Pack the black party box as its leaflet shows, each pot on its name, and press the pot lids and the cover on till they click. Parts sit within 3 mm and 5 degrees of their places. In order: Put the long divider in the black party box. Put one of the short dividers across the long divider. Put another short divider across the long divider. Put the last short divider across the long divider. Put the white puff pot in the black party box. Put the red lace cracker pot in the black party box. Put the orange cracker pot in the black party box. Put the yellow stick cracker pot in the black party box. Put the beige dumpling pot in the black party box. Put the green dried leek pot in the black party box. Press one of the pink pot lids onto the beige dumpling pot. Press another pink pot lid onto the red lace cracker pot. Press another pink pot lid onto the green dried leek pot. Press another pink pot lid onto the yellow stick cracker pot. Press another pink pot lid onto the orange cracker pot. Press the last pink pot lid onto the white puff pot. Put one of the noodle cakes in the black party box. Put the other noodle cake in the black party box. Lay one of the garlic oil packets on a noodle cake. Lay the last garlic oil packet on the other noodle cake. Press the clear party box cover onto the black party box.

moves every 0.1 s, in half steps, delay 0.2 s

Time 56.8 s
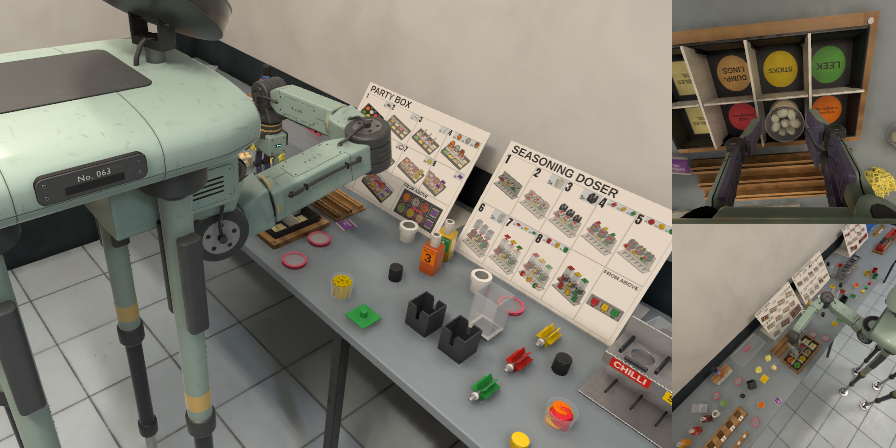C533 R467681585500600500441500581056e524619515

R556480415500514500500
R559492407498516502500
R559498405498516502500
R561502403498516500500
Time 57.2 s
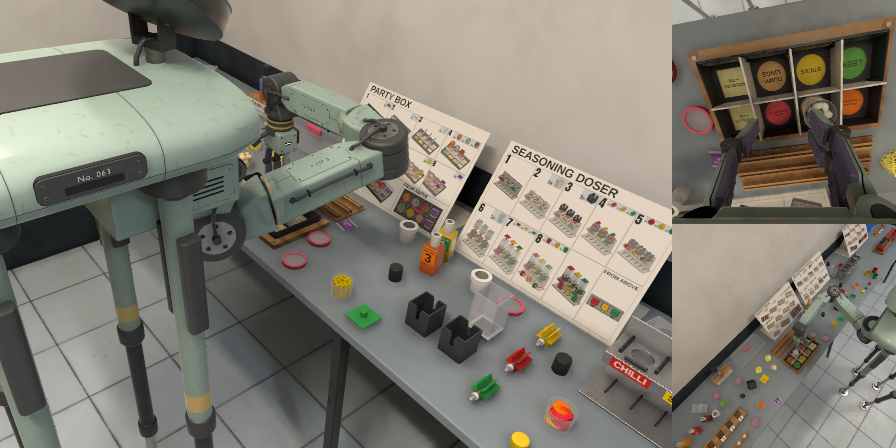C533 R476675571500600501448499585062e531614502

R561502401498518500500
R561500403498520500500
R563500401498520500500
R561502403498520500500
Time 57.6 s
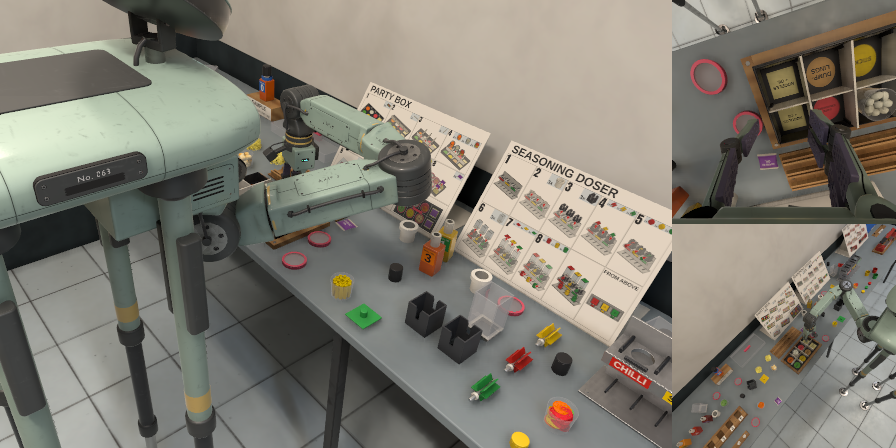C533 R488675551500600501459499591062e538614479

R561502403498522500500
R561502401498522500500
R561500403498522500500
R561500401498524500500
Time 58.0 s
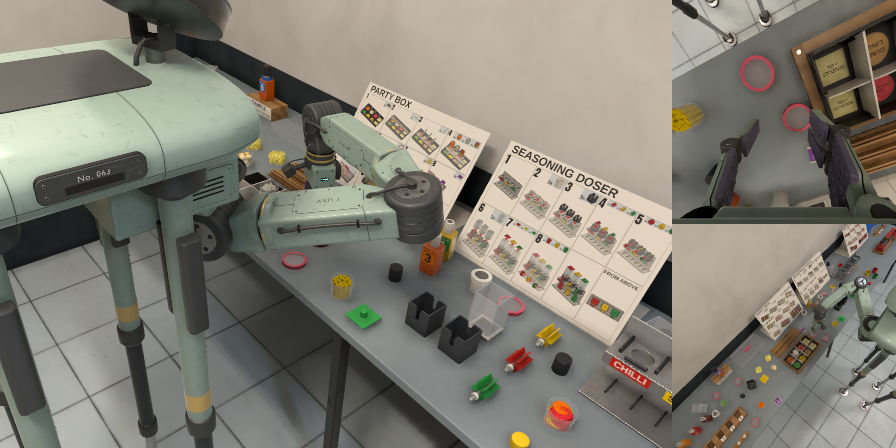C533 R501675531500600501473499596062e540616452

R561500403498524500500
R563500405498522500500
R565502405498524500500
R567502408500524500500
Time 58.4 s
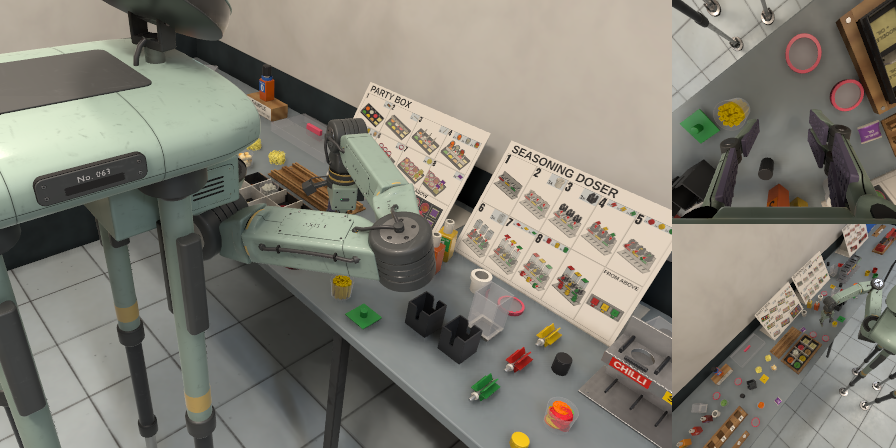C533 R514675510500600500489500599062e532619425

R570500410500524500500
R572500410498524500500
R574500414498524500500
R576500416498524500500
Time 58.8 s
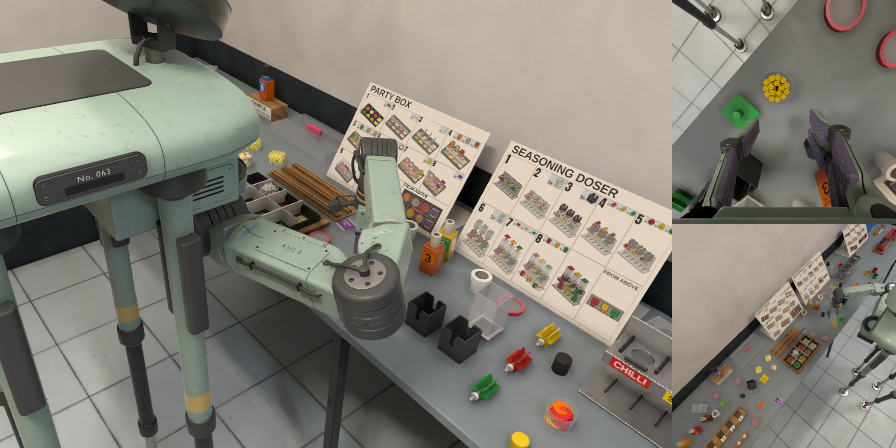C533 R528675491499600501507499600062e519624403

R580500417498524500500
R579502421498522498500
R581502423498522498500
R583500423498522498500
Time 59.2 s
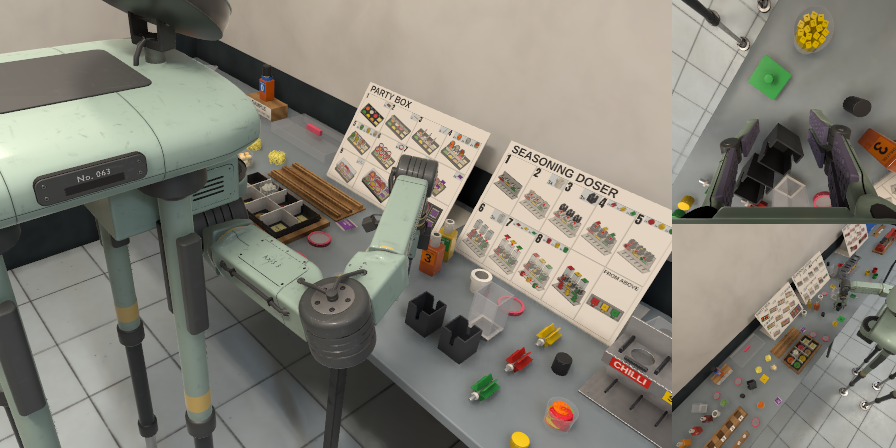C533 R544675474499600501524500597062e508626393

R585500423498522500500
R585500423500522498500
R583500425500522498500
R583500423498522498500
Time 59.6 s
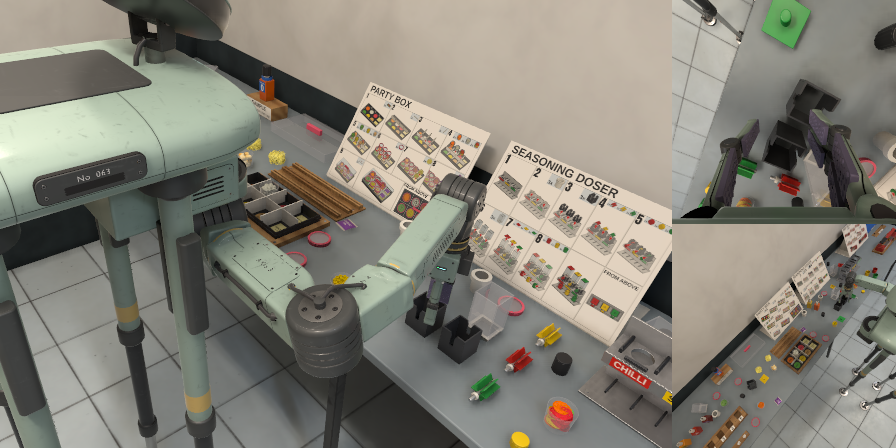C533 R561675457499600500539500592062e504627389

R585500423498520498500
R587500424498520498500
R585500425498518498500
R585500425498518498500
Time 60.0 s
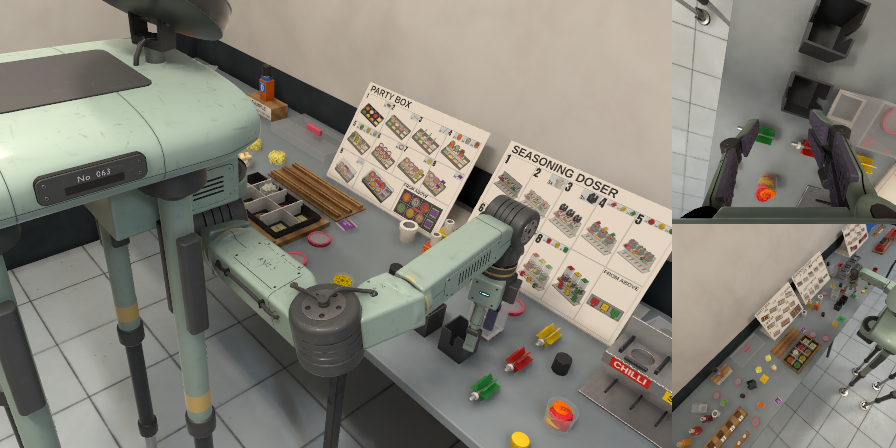C533 R579675441499600501553500585062e505627390

R585500425498516498500
R585500425498516498500
R581500431498514498500
R572500440498512498500
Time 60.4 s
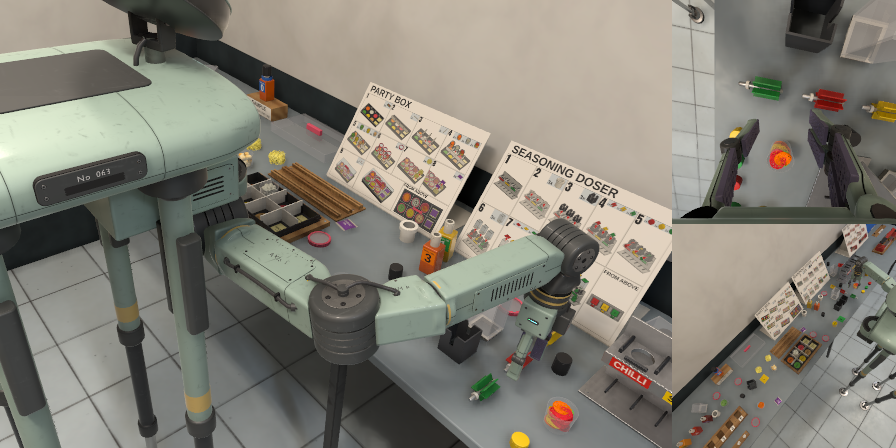C533 R596675425499600501563500578062e511627395

R556500453498508498500
R541500470498504498500
R523498486
R510498497
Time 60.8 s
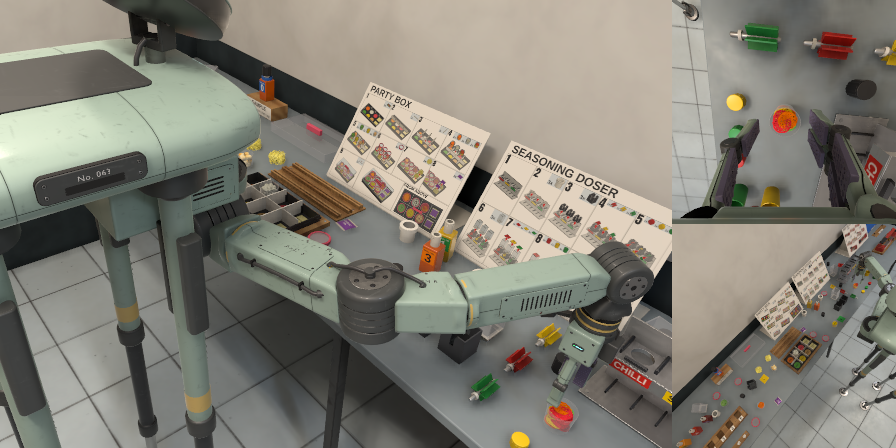C533 R609676413498600501569500573062e520626404

R502500502498500498500
hold
hold
hold
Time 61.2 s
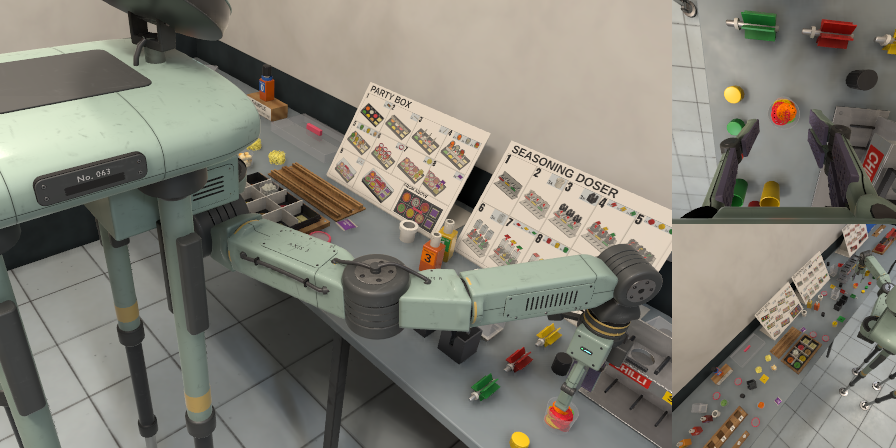C533 R611675412499600500569500572062e522626406

hold
R500512500
R498528500
R498538500
R498538502
R500530502
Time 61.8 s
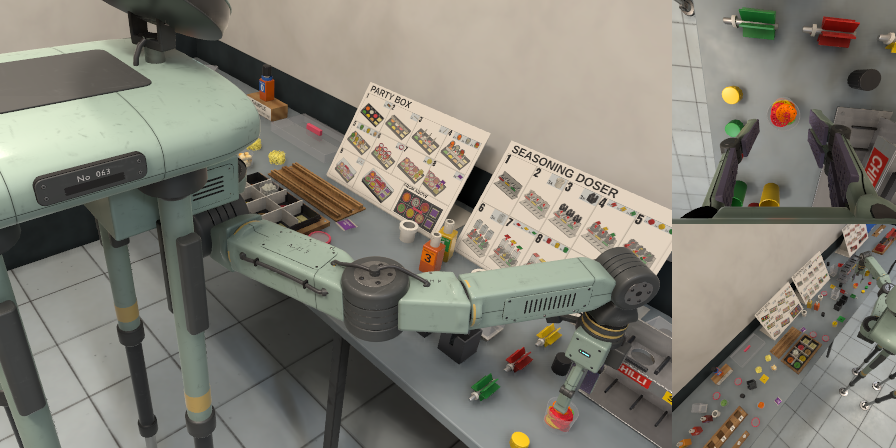C533 R611678412500600500569500572062e522627405

R500524500
R500514500
hold
R500500500
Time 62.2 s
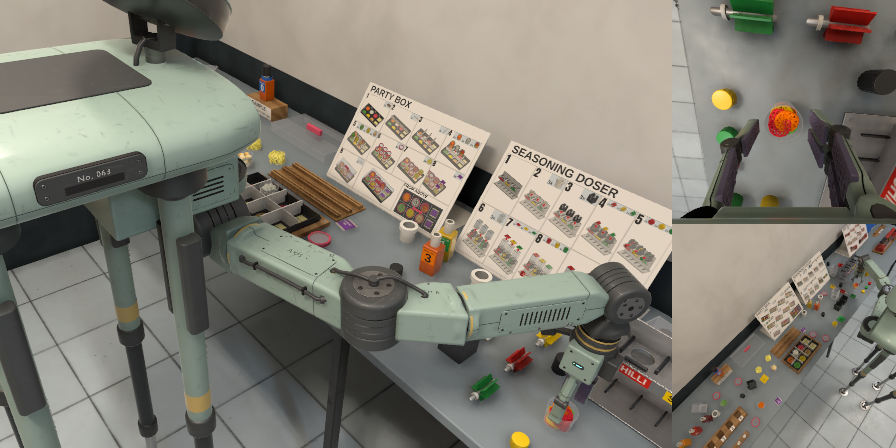C533 R611684412500600500569500572062e521630405

hold
R500500500500500500485
hold
hold
hold
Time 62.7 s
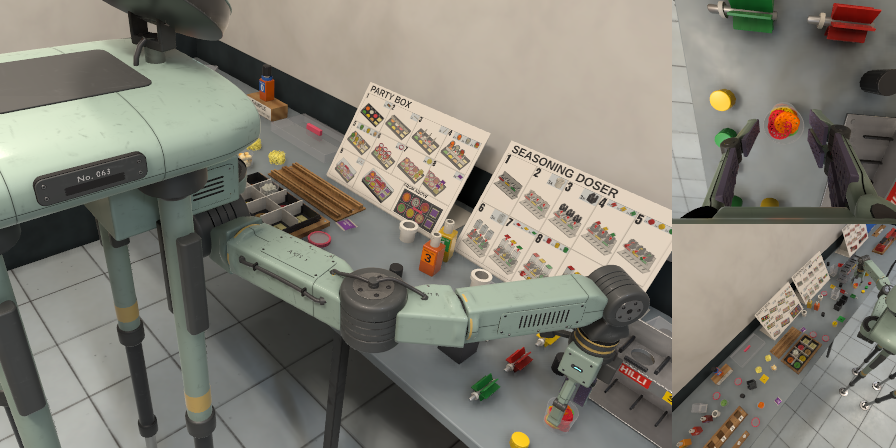C533 R611685412500600500569500572060e521631404

hold
hold
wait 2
R500476500
R500450500
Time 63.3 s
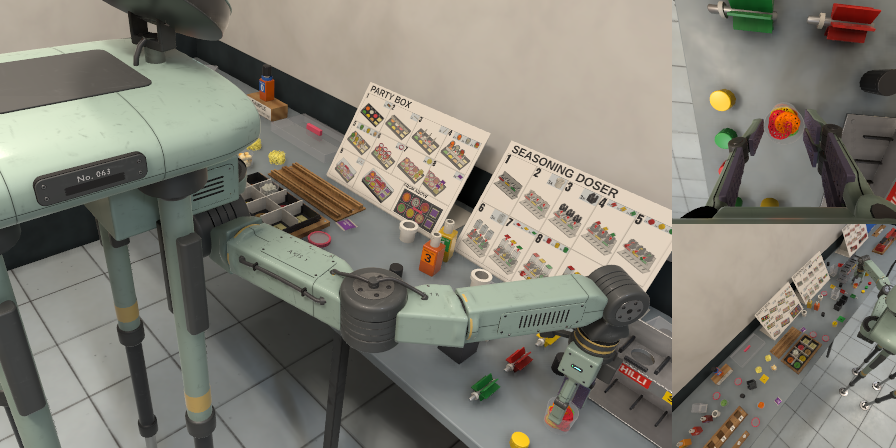C533 R611685412500600500569500572050e521631404

R498420502
R493406505
R478404526
R459418549
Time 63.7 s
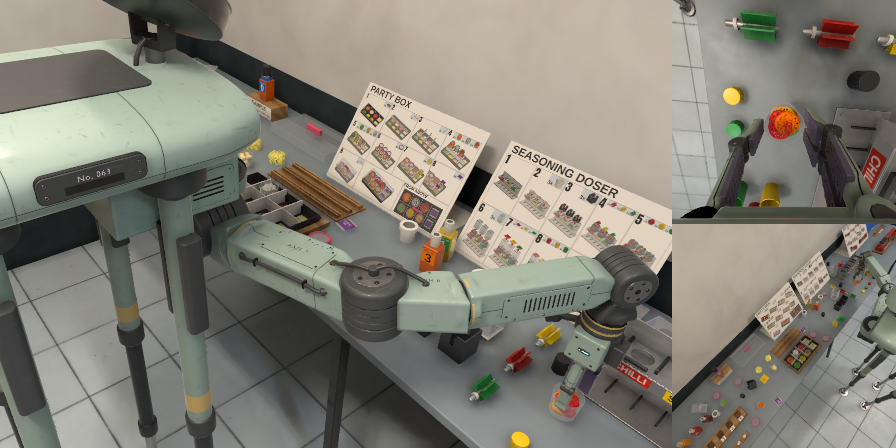C533 R610674412500600500569500572050e521626405

R444442567500500500500
R433462578e459466468
R426482584e460472470
R424492586e466482475
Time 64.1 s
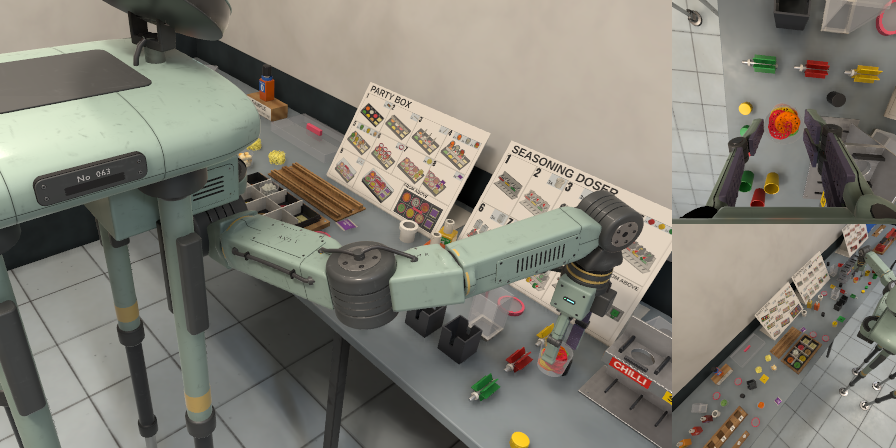C533 R601658423501600499569500572050e517617402

R424498588
R426500588
R426502588
R424502588
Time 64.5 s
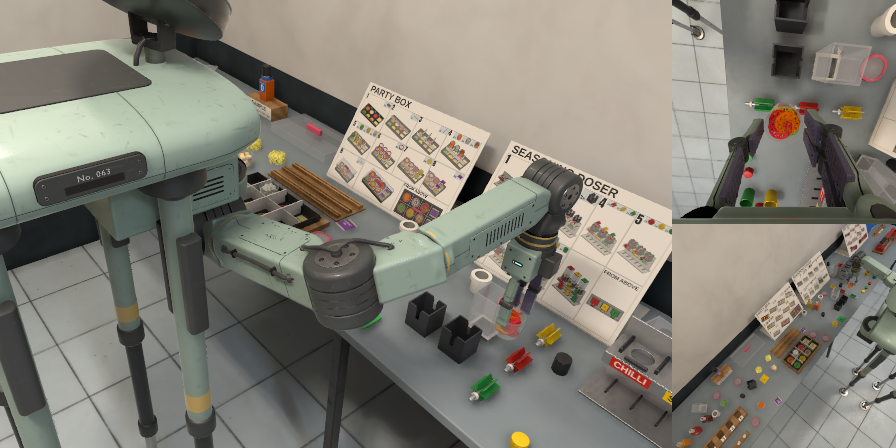C533 R586656440501600499569500572050e509613396

R431502580
R437500575
R451500558
R466500541
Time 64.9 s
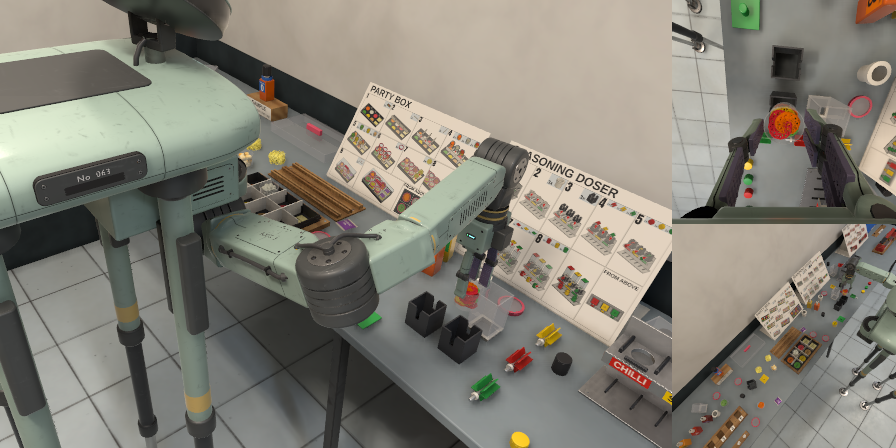C533 R571657458501600499569500572050e507611395

R482502522
hold
hold
hold
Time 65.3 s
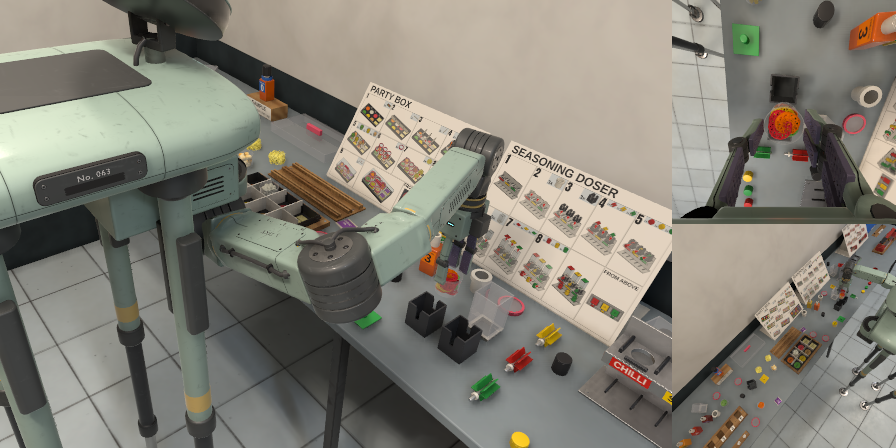C533 R565657465500600500569500572050e508610396

B500501500
B500503500
B500507500
B500511500
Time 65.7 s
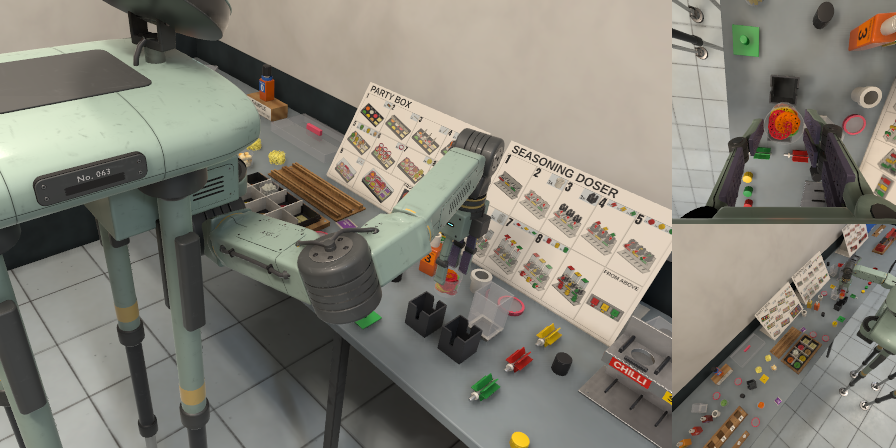C533 R564657465500600500569500572050e508610396

B500514500
B500518500
B500521500
B500525500
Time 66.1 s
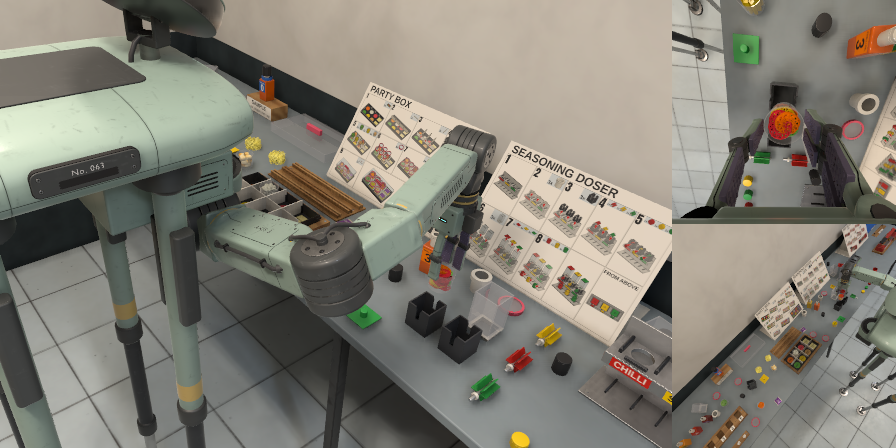C533 R561657469500600500569500572050e505610399

B500527500
B501531500
B501533500
B500535500
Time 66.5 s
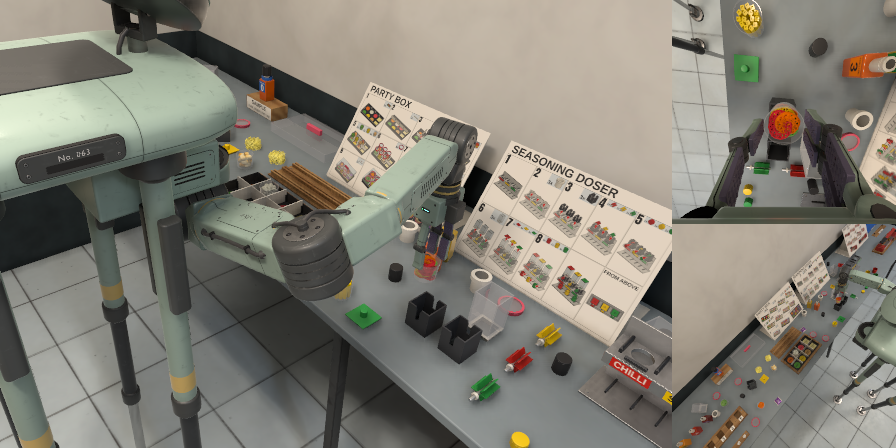C533 R554657477500600500569500572050e499610407

B500538500
B500540500
B501542500
B500543501
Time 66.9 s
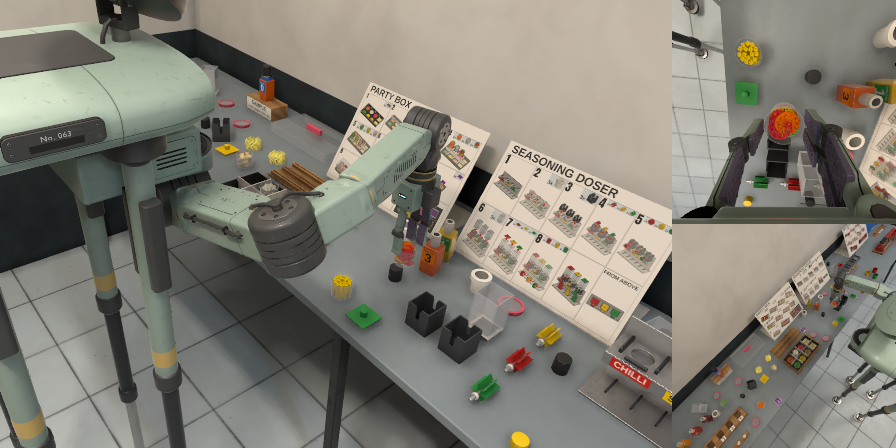C533 R545657488500600500569500572050e489610418

B500545501
B500546500
B501547500
B501547500
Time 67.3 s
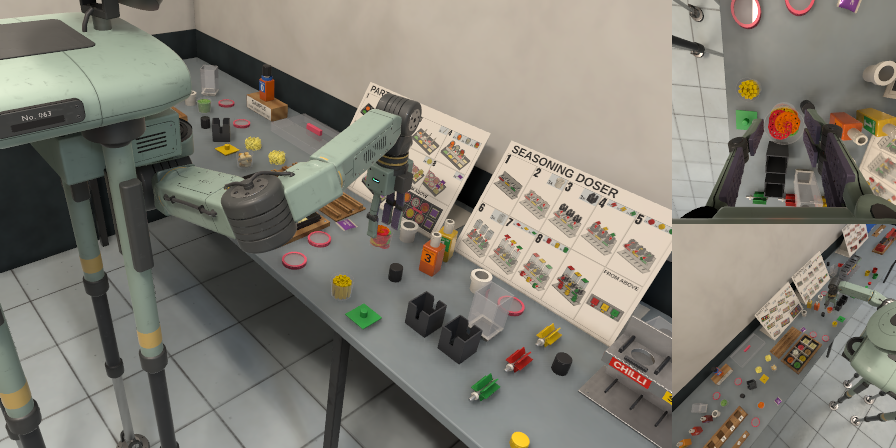C533 R533657502500600500569500572050e478610432

B500547500
B500546500
B500547500
B501546500
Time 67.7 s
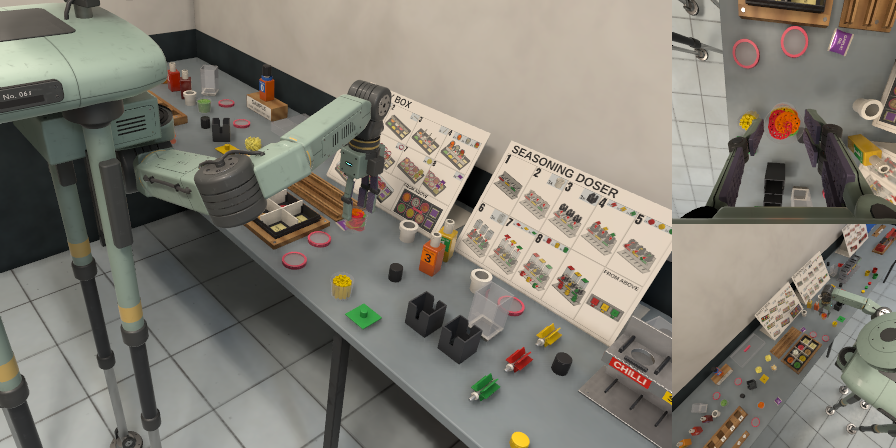C533 R520657517500600500569500572050e465610446

B501544500
B500543500
B500541500
B500540500
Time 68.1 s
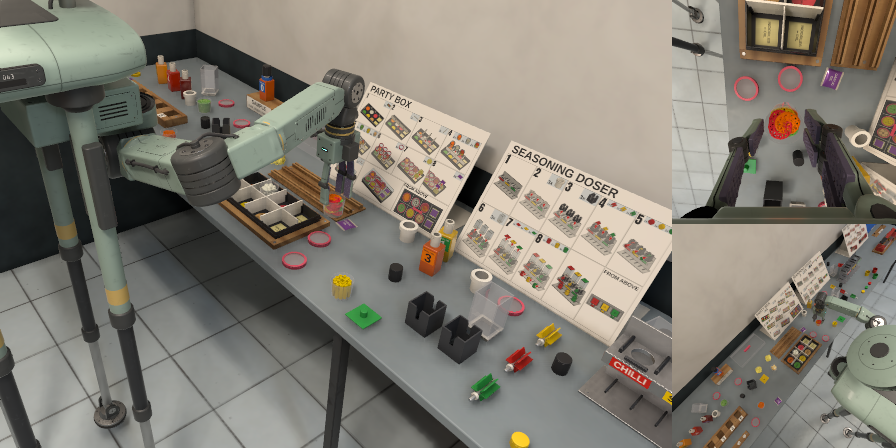C533 R508657531500600500569500572050e452610461

B500538500
B500536500
B501533501
B501530501
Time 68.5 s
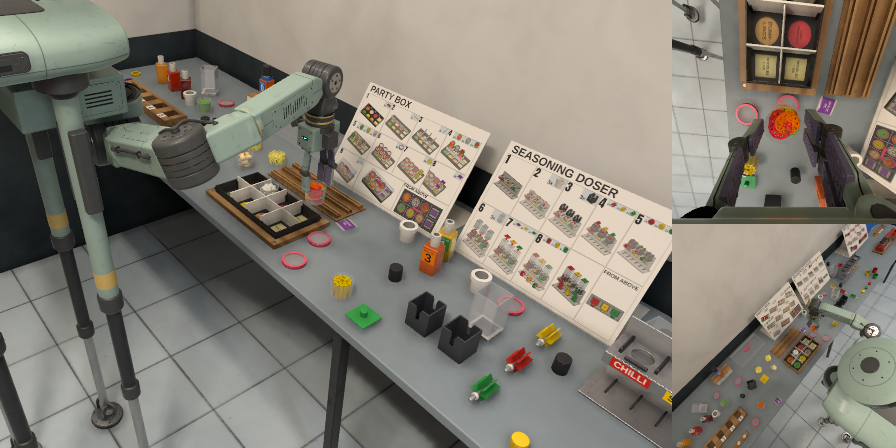C533 R497657544500600500569500572050e441610473

B500526500
B500523500
B500521500
B500517500
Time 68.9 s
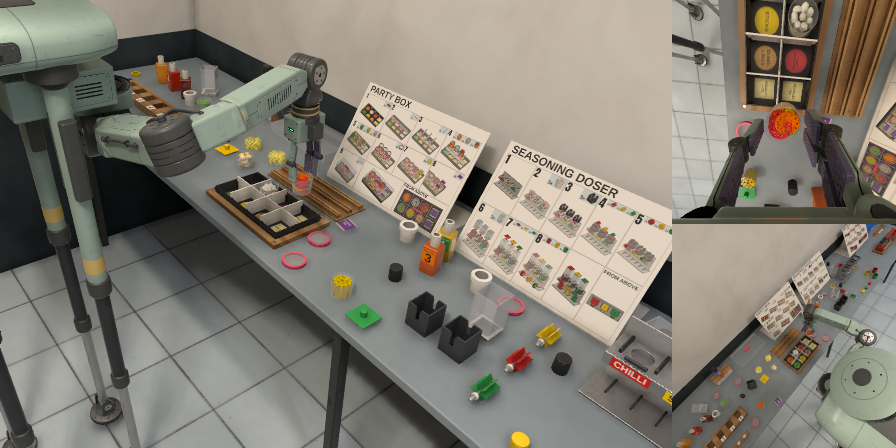C533 R489657553500600500569500572050e433610483

B500514500
B500510500
B500506500
hold
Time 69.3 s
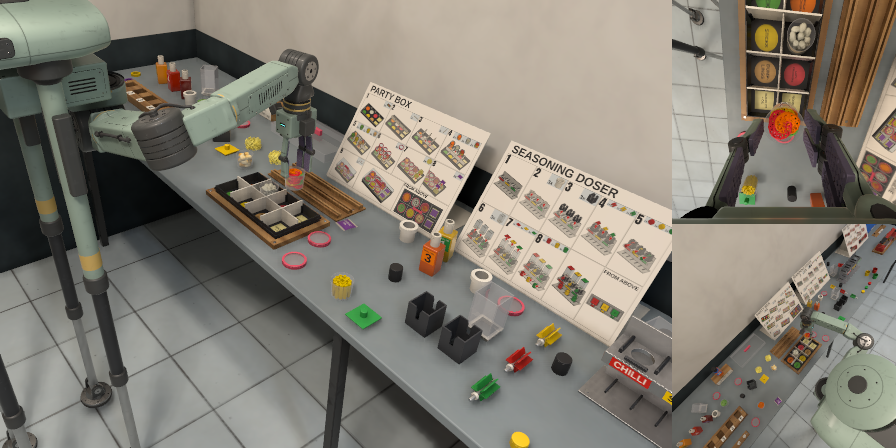C533 R484657558500600500569500572050e428610489

hold
hold
hold
hold
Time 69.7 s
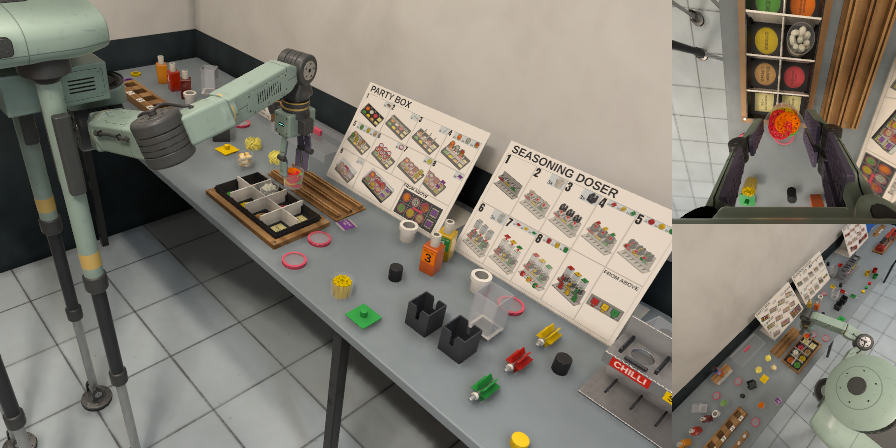C533 R484657559500600500569500572050e427610490

R492510519
R482524539
R475540556
R475550560500502500500
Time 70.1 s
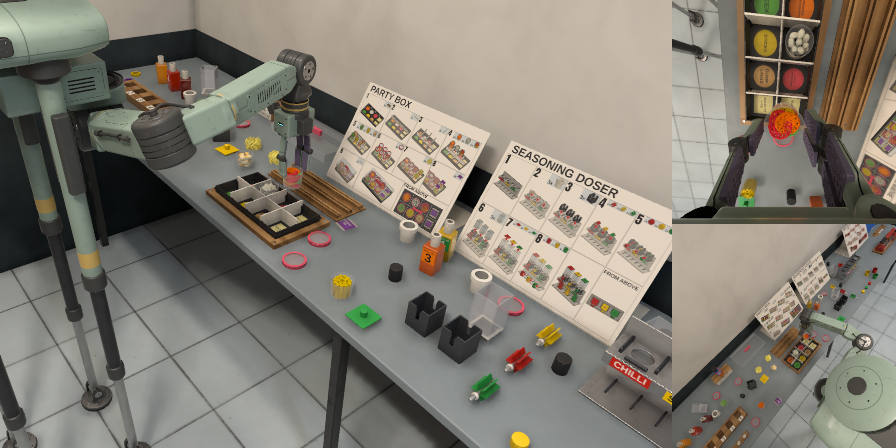C533 R483658561500600500569500572050e428610490

R480550546
R487542529
R493528513
R497516506
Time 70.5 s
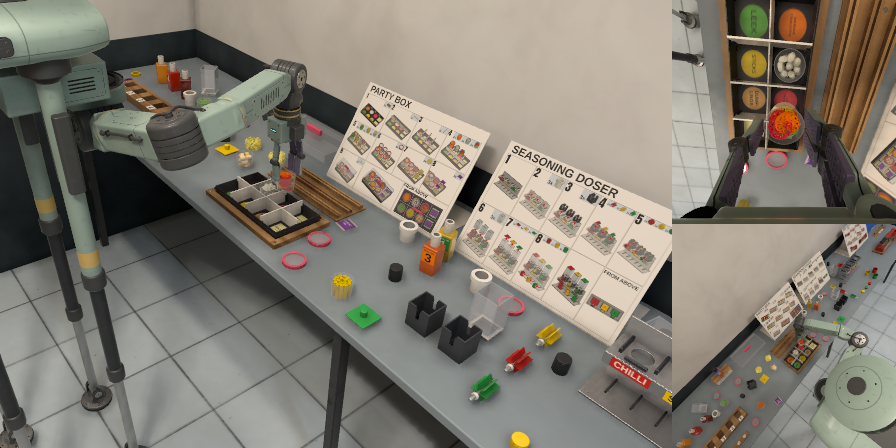C533 R478668572500600499570501572050e433613494

R500508502
hold
hold
hold
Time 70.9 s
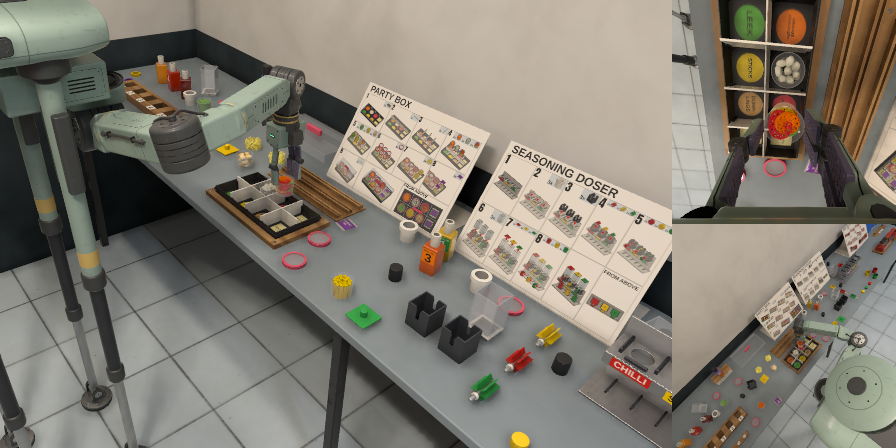C533 R478671573500600500570500572050e434615494

R500520500
R500540498
R500548498
R502544498
R500534500
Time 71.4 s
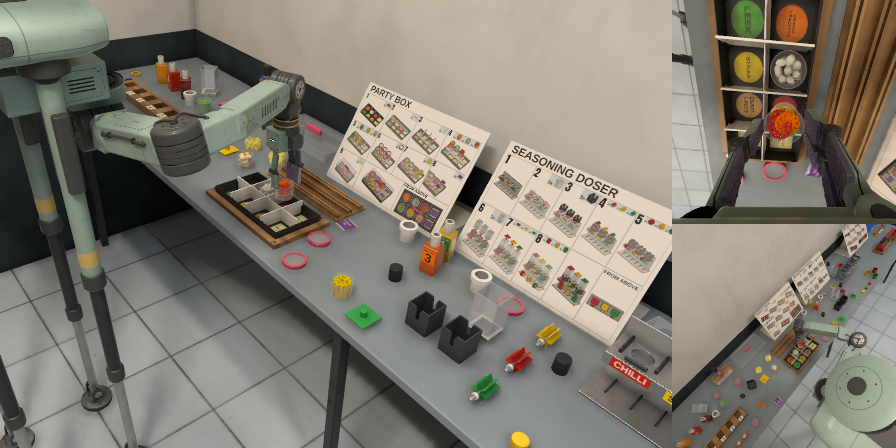C533 R478675573500600500570500572050e434616494

R500524500
R500514500
R500510500
R500506500500498500500
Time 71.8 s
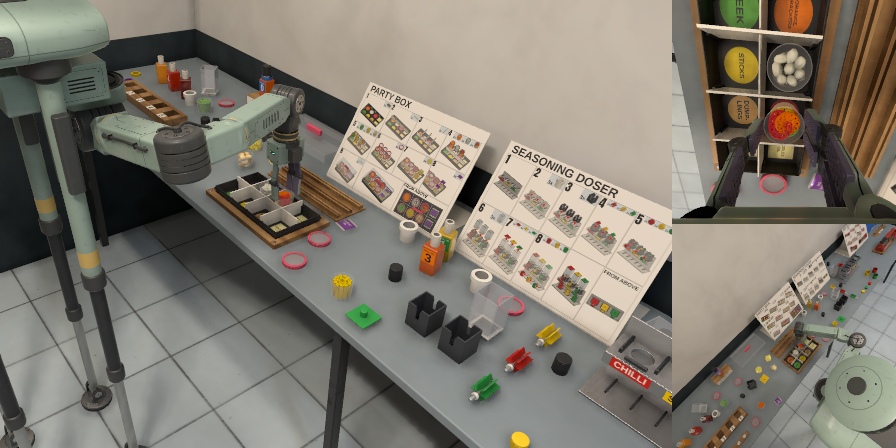C533 R478683573500600500570500572050e434620493

hold
R500500500
hold
R500500500500500500510
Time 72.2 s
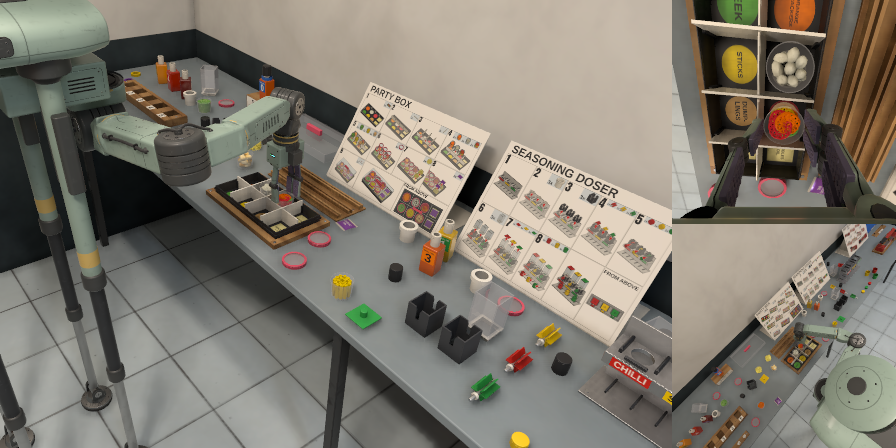C533 R478684573500600500569500572050e435621493

R500500500500500500505
hold
hold
hold
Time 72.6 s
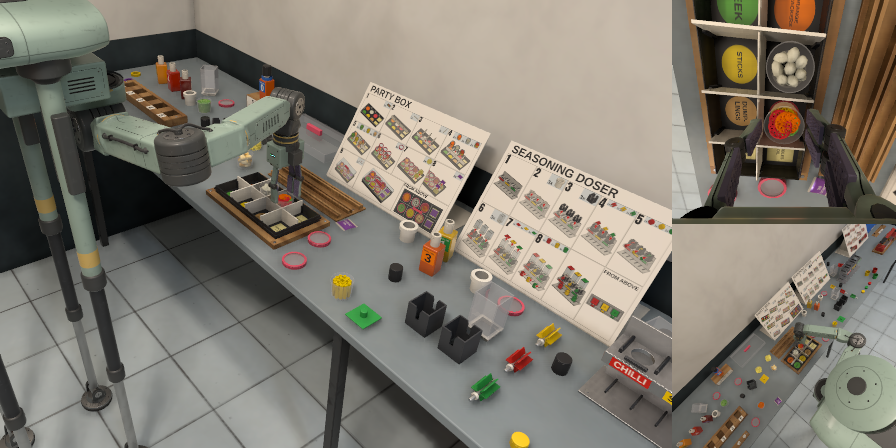C533 R478684573500600500569500572056e435621493

hold
R498478504
R491456509500500500507
R467450531
R441464555
R423482569
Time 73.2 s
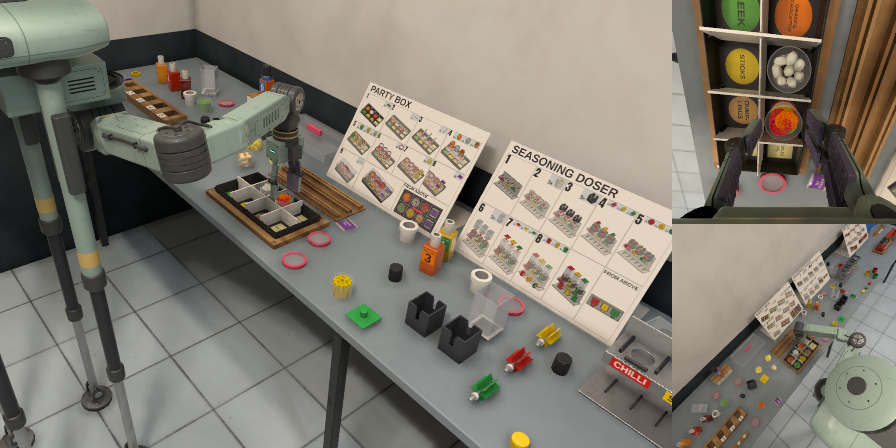C533 R477680573500600500569500572056e434619494

R419494577
R417500579
R417500579
R415500579
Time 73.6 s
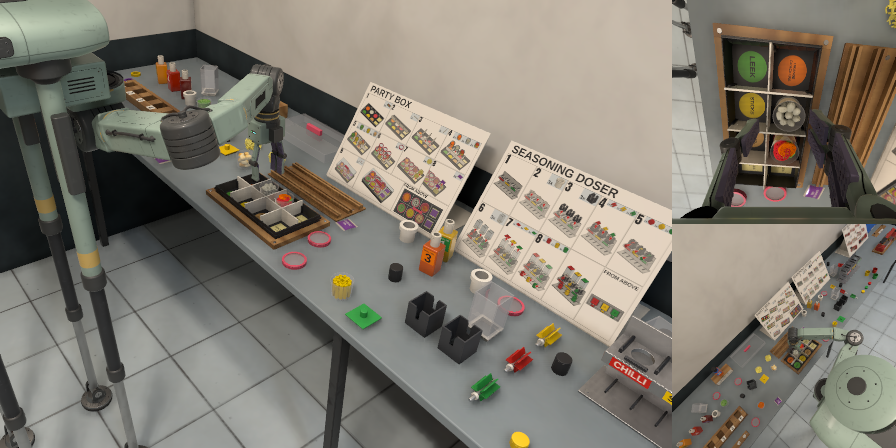C533 R463675587500600500569500572063e438614500

R415500579
R414500581
R417502579
R417502577
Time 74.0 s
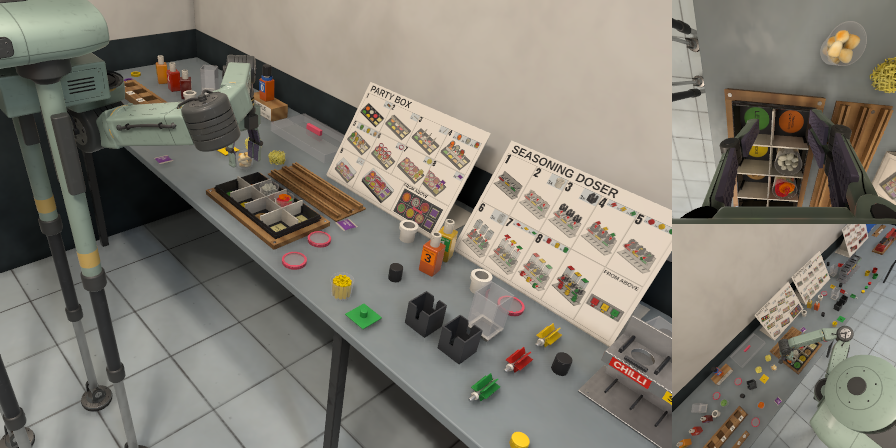C533 R445675603500600499569500572063e446609513

R415500579e535500604
R415500579e534516610
R415500579e526510617
R417502579
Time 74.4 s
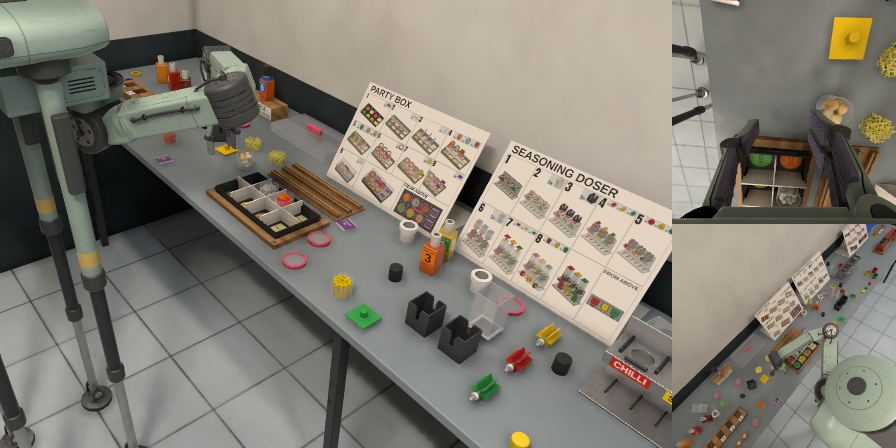C533 R427675619500600499569500572063e454606534

R417500579
R415500579
R417500579e491522624
R417500579e485530623
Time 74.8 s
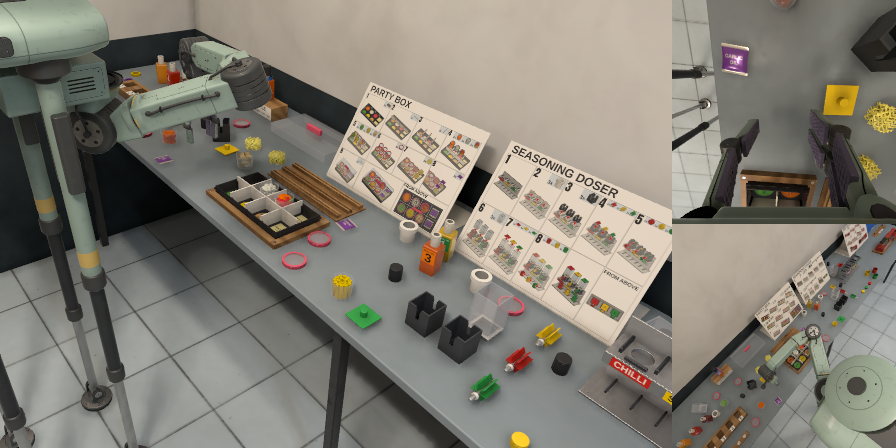C533 R410675636500600499569501572063e456606559

R415502579e473518618
R421500571
R430500564
R447500551
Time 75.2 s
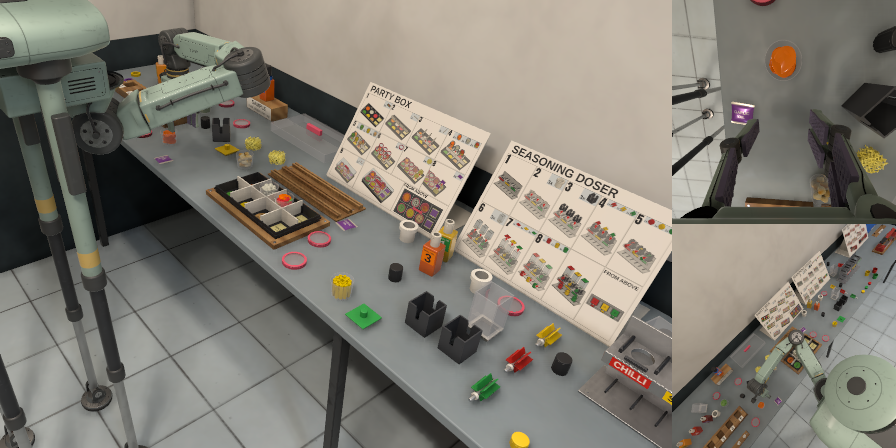C533 R392675652500600499569501572063e452609585

R463500537
R482500518
hold
R500500500
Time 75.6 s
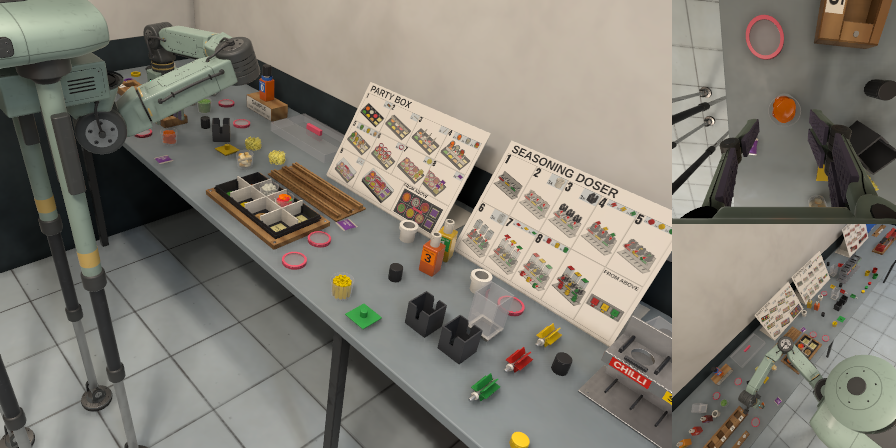C533 R380675663500600499569501572063e445608601

hold
R500502500
R502514498
R504528498
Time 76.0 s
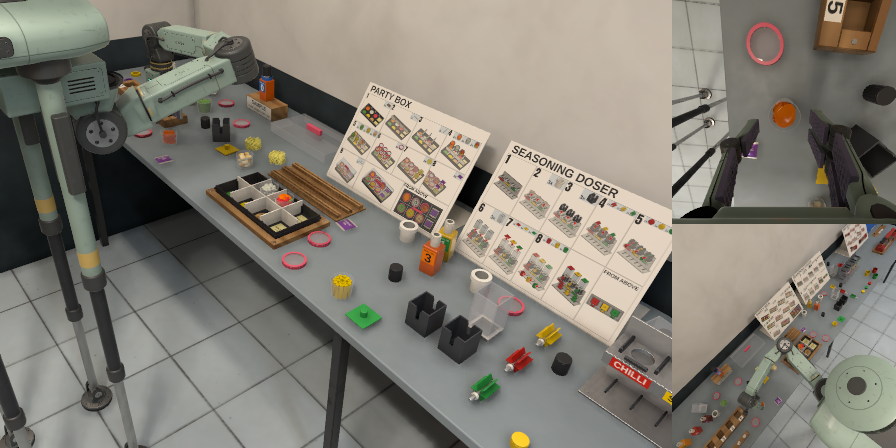C533 R379675664500600500569500572063e444608602

R504534498
R502536498
R500532500
R500526500
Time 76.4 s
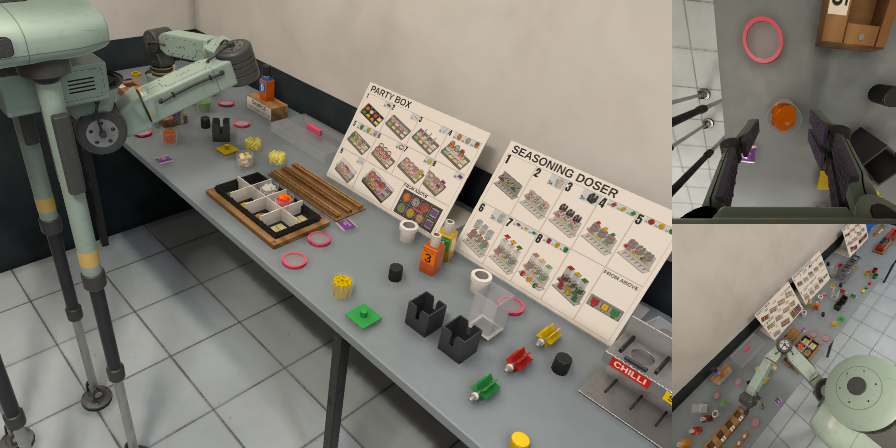C533 R380680664500600500569500572063e445610602

R500514500
hold
hold
R500500500502500500485
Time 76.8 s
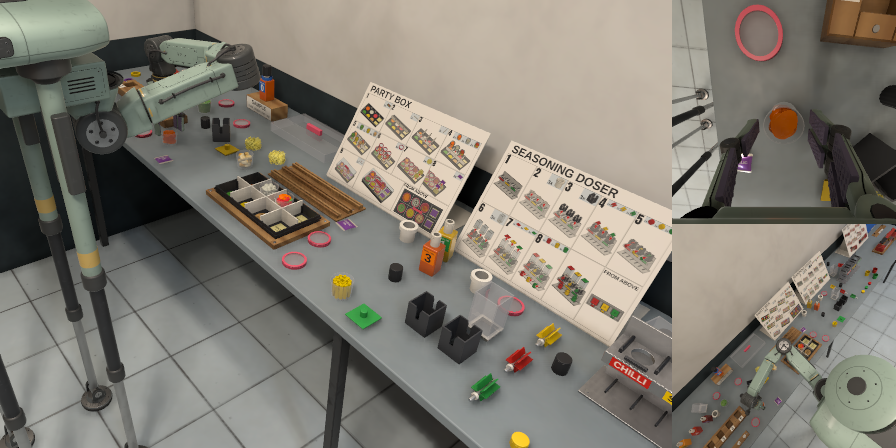C533 R380685664500600500569500572063e445613602

hold
hold
hold
hold
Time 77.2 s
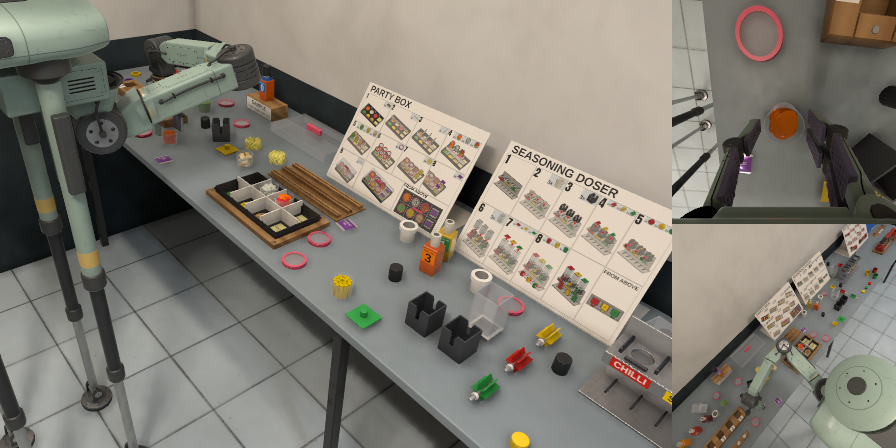C533 R380685664500600501569500572055e446613602

hold
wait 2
R500476500
R500450498
R504422496
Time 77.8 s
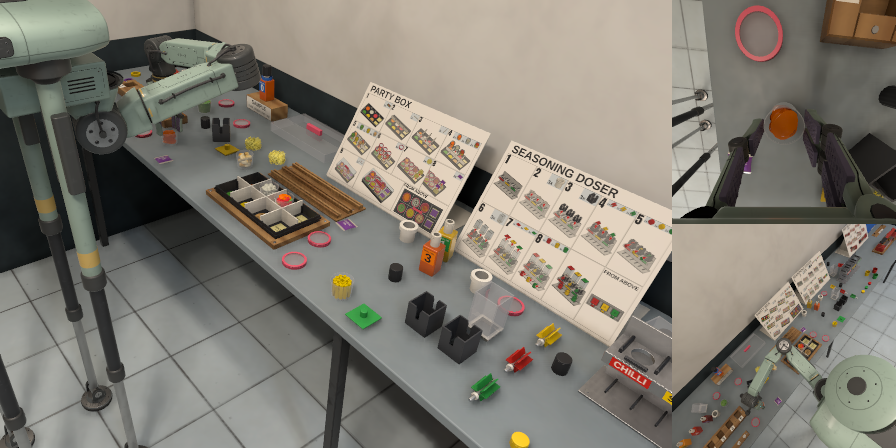C533 R380685663500600501569500572050e446613602

R513412489
R539428467
R565454444
R583478427498502500500
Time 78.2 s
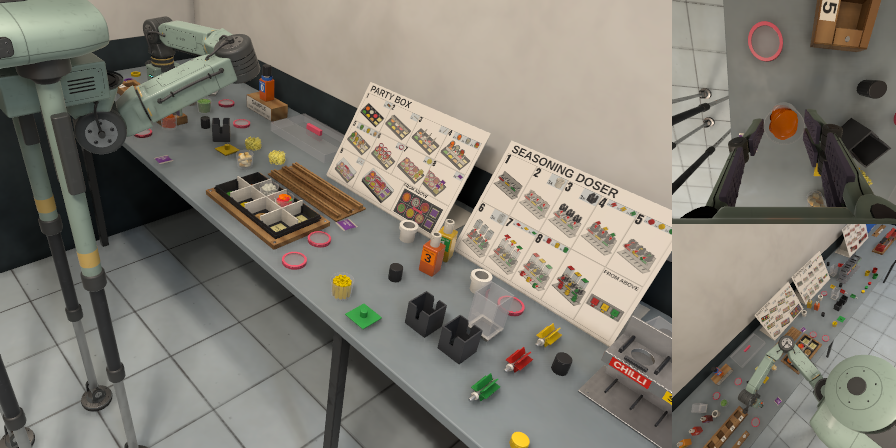C533 R382669662500600501569499572050e445606599

R587492424
R587498424498500500500
R587500424
R589500424
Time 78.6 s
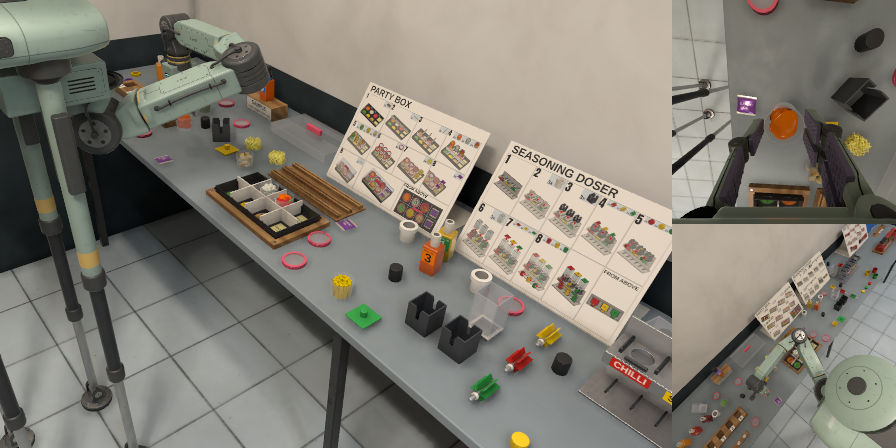C533 R398665647500600501570499572050e453605578

R587500425
R589498424
R587498424
R589500424
